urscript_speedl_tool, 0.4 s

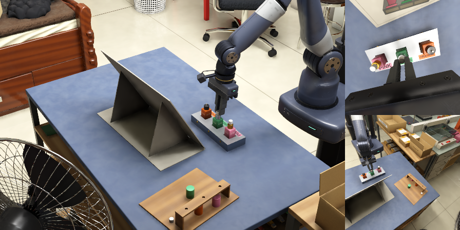R 159 1053 1537, -7 100 -5, -54 0 84, 13. Base. Camera 1150, 0 57 82, 100 1 0

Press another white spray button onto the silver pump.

speedl(in_tool([0.002, -0.002, -0.017, 0.00, 0.00, 0.00]), a=5)
rq_move(255)
set_base([0.000, 0.000, 0.000])
